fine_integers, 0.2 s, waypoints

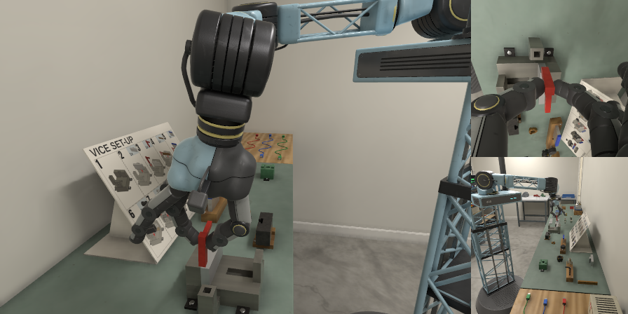R 122 714 165, 29 0 -96, 71 68 21, 6, tips 0 -17 175, 30 95 176, 0 12 177, -30 95 176. Base. Camera -218 911 401, 76 -59 -26, -61 -79 0
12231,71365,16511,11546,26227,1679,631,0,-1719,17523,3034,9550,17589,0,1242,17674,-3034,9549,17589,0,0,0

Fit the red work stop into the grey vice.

11604,71951,13768,11556,26256,1656,0,0,-431,17033,3034,9518,17604,0,-536,16907,-3034,9517,17604,-1,0,1
